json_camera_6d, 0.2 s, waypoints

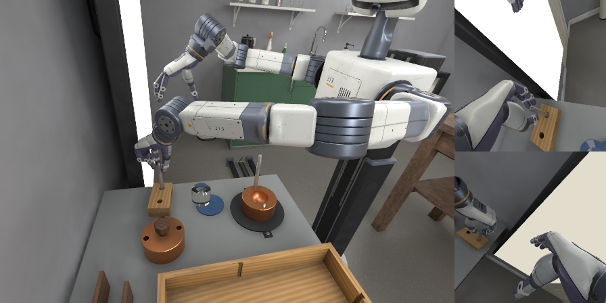R -160 -174 730, -7 84 54, -97 7 -22, 96, tips 15 -12 123, 21 106 124, 4 106 125, -13 107 122, -28 104 102. L -198 42 662, -6 84 54, 80 37 -48, 18, tips 15 -31 125, 24 -63 126, 6 -63 126, -10 -40 66, -21 -39 60. Camera 529, 7 -84 -54
{"right": {"position": [-0.160, -0.174, 0.730], "rotation": [0.225, 0.537, -0.813, -0.972, 0.067, -0.224], "gripper": 0.096, "thumb": [0.015, -0.012, 0.123], "index": [0.021, 0.106, 0.124], "middle": [0.004, 0.106, 0.125], "ring": [-0.013, 0.107, 0.122], "little": [-0.028, 0.104, 0.102]}, "left": {"position": [-0.198, 0.042, 0.662], "rotation": [0.601, -0.400, 0.692, 0.797, 0.368, -0.479], "gripper": 0.018, "thumb": [0.015, -0.031, 0.125], "index": [0.024, -0.063, 0.126], "middle": [0.006, -0.063, 0.126], "ring": [-0.010, -0.040, 0.066], "little": [-0.021, -0.039, 0.060]}}

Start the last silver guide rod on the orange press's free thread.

{"right": {"position": [-0.160, -0.174, 0.730], "rotation": [0.225, 0.537, -0.813, -0.972, 0.068, -0.224], "gripper": 0.096, "thumb": [0.015, -0.012, 0.123], "index": [0.021, 0.106, 0.124], "middle": [0.004, 0.106, 0.125], "ring": [-0.013, 0.107, 0.122], "little": [-0.028, 0.104, 0.102]}, "left": {"position": [-0.199, 0.047, 0.665], "rotation": [0.601, -0.400, 0.692, 0.797, 0.368, -0.479], "gripper": 0.018, "thumb": [0.015, -0.031, 0.125], "index": [0.024, -0.063, 0.126], "middle": [0.007, -0.063, 0.126], "ring": [-0.010, -0.040, 0.066], "little": [-0.021, -0.039, 0.060]}}
